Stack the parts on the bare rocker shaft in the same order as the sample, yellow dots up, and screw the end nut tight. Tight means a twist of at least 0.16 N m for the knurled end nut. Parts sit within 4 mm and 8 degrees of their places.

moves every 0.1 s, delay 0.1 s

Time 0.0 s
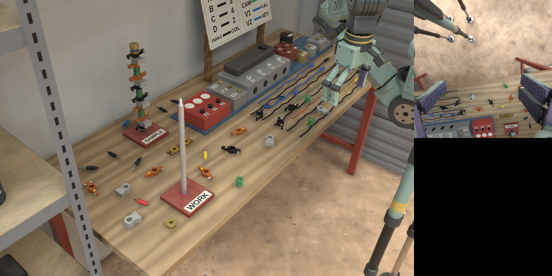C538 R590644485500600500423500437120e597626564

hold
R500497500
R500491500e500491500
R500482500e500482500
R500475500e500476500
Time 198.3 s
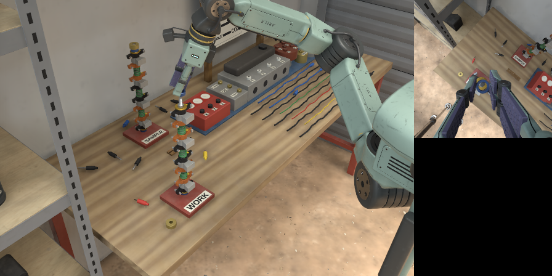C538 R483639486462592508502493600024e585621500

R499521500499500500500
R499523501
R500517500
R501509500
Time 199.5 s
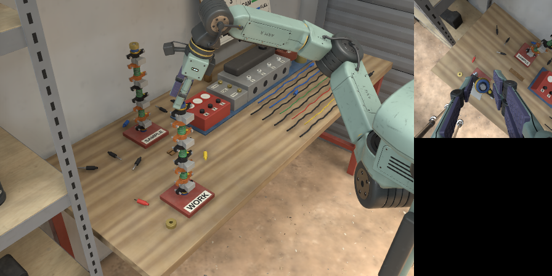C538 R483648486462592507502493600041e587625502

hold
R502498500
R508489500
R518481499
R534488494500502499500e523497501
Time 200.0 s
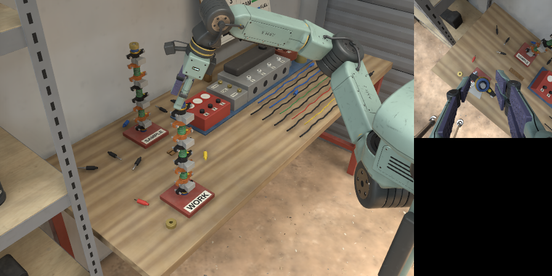C538 R484646486462592507502493600046e588625502

R544505486500505497500
R537527476499509496500
R523543467498512495500
R508555464497513494500
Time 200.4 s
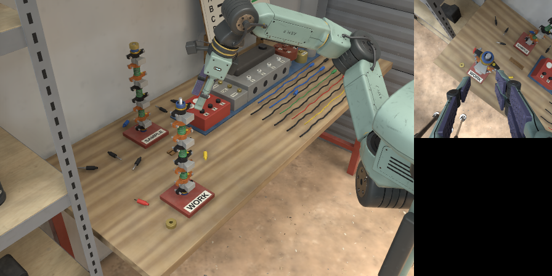C538 R499647481465593509508493599046e599624502

R498559468497512495500e477520507
R489560473497511496500e467526508
R482559478498510497500e465521504
R478559481498509497500e465516500
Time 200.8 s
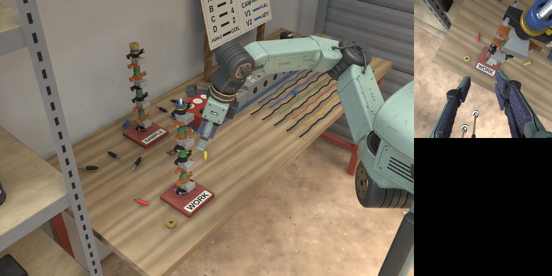C538 R499671468473596511526496597046e592631505

R475560483498507498500e464520499
R472558487498506498500
R470558488499505499500
R470558489499504499500
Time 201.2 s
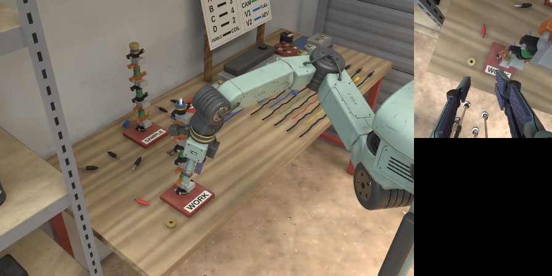C538 R489695461479597512536497593046e577638504

R472557490498503499500
R478547493498503499500
R485536496
R492519498500501500500
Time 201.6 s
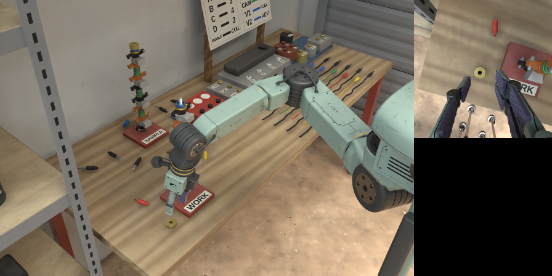C538 R478718457482598510541498591046e563649501

hold
hold
R500500501
R500502501
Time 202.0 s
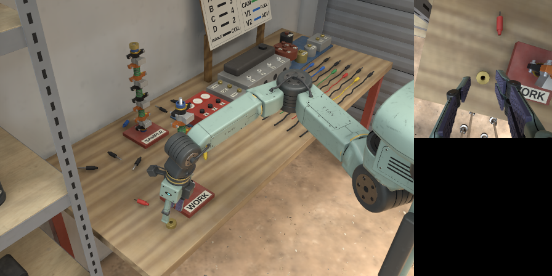C538 R476723456482598511542498591046e560651501

R500513501499500501500
R499524501
R499526501
R499519500
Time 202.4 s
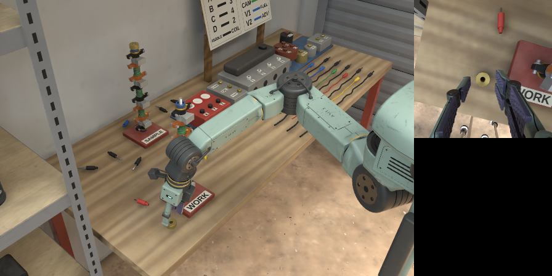C538 R476728456482598510542499591046e561654501

R500510500
hold
hold
hold
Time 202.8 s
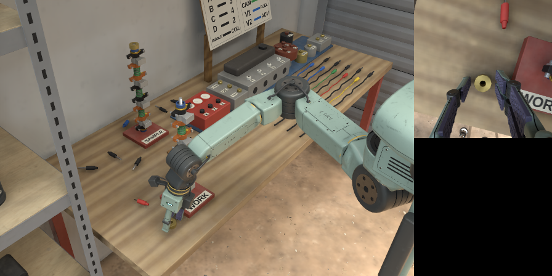C538 R475733457481598510542499591046e560657501

R500499500500501500482
hold
R500500500500500500500
hold
hold
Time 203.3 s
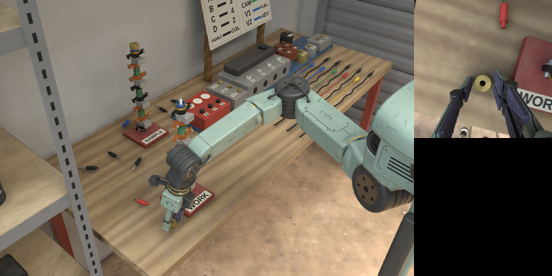C538 R475733457481598510542499591035e560657501

hold
hold
R500500500500500500495
R500498500
R500485500
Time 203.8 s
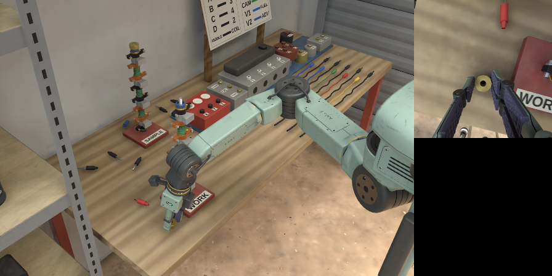C538 R475733457481598510542499591031e560657501

R500469500501500500500
R502450501501502501500
R505439503501504502500
R507433505501504503500
